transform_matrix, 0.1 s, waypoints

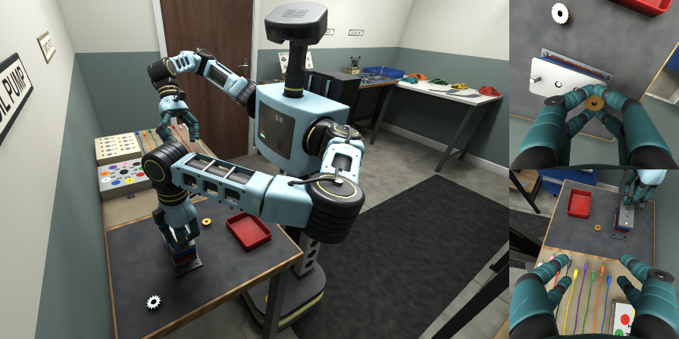R 407 -111 210, -1 58 -82, 97 19 12, 69, tips 19 -43 131, 19 43 131, -19 43 131, -19 -43 131. L 507 176 87, 0 0 -100, -35 94 0, 0, tips 19 5 131, 19 -6 131, -19 -5 131, -19 6 130. Base. Camera 570 584 546, -45 -71 -54, -86 51 5
right matrix: -0.223 0.975 -0.007 0.407 0.795 0.186 0.577 -0.111 0.564 0.123 -0.817 0.210; gripper: 0.069; thumb: 0.019 -0.043 0.131; index: 0.019 0.043 0.131; middle: -0.019 0.043 0.131; ring: -0.019 -0.043 0.131
left matrix: -0.935 -0.354 -0.003 0.507 -0.354 0.935 -0.001 0.176 0.004 0.000 -1.000 0.087; gripper: 0.000; thumb: 0.019 0.005 0.131; index: 0.019 -0.006 0.131; middle: -0.019 -0.005 0.131; ring: -0.019 0.006 0.130
base: 0.000 0.000 0.000

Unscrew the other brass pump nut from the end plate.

right matrix: -0.234 0.972 -0.006 0.407 0.793 0.194 0.577 -0.111 0.562 0.130 -0.817 0.210; gripper: 0.070
left matrix: -0.984 0.176 -0.004 0.507 0.176 0.984 0.001 0.177 0.005 0.001 -1.000 0.086; gripper: 0.009; thumb: 0.019 0.014 0.131; index: 0.019 -0.014 0.131; middle: -0.019 -0.014 0.131; ring: -0.019 0.014 0.131
